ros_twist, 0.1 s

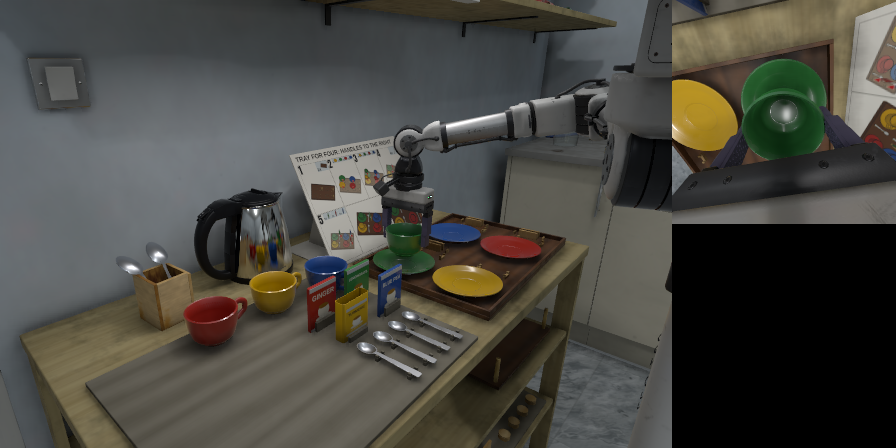R 744 -27 89, 0 0 -100, 92 39 0, 89. Base. Camera -16 559 461, 83 -44 -34, -47 -88 -1

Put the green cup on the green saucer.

twist: {linear: {x: 0.000, y: 0.007, z: -0.053}, angular: {x: 0.00, y: 0.00, z: 0.00}}
gripper: {position: 0.080}
cmd_vel: {linear: {x: 0.000, y: 0.000}, angular: {z: 0.00}}
